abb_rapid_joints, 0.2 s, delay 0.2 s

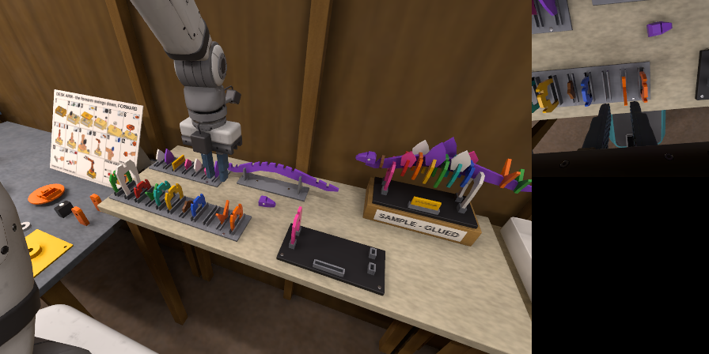R joints -11 18 121 -1 41 12, 480 83 142, 0 -1 -100, 0 -100 1, 22. Torso joints 505. Base. Camera 109 -178 471, 74 29 -61, 37 -93 1
MoveAbsJ [-11.4,17.6,121.4,-0.6,41.2,11.8], vmax, fine, tool0;
g_MoveTo 22.5;
Set_torso [505.0];
Set_base [0.0,0.0,0.0];

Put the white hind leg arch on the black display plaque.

MoveAbsJ [-24.2,20.8,115.9,0.1,43.3,24.2], vmax, fine, tool0;
Set_base [0.1,0.0,0.0];
